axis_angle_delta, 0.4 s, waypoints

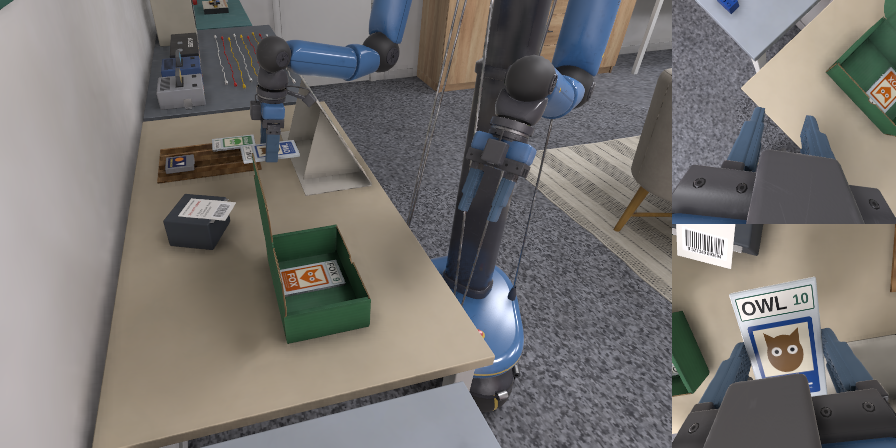R 502 -315 974, 11 -9 -99, -58 -82 1, 79. L 519 232 1038, 51 1 -86, 2 -100 0, 42. Base. Camera 1183 480 1492, -62 -53 -58, -64 76 -1

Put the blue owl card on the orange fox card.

right position: 3.1 11.4 3.6; rotation: 0.96 -0.15 0.24 0.4; gripper: 7.5
base: 0.0 0.0 0.0
